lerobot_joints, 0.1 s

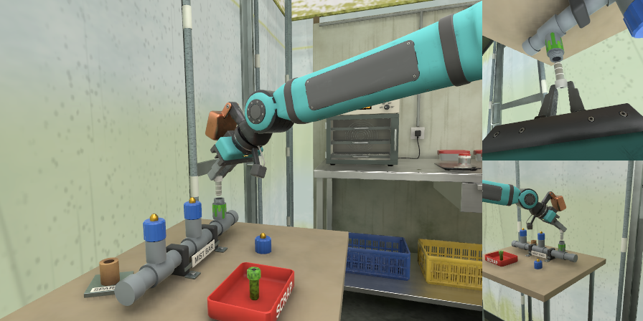R joints 16 -18 119 0 28 0, 620 -158 167, 75 -21 -63, 27 96 0, 20. Camera 192 473 277, 49 -86 -10, -87 -49 -3
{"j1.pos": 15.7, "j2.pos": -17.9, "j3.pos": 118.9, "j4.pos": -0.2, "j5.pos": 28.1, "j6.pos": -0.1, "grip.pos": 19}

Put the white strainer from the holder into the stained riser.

{"j1.pos": 15.8, "j2.pos": -17.9, "j3.pos": 120.0, "j4.pos": -0.1, "j5.pos": 27.0, "j6.pos": -0.2, "grip.pos": 10}
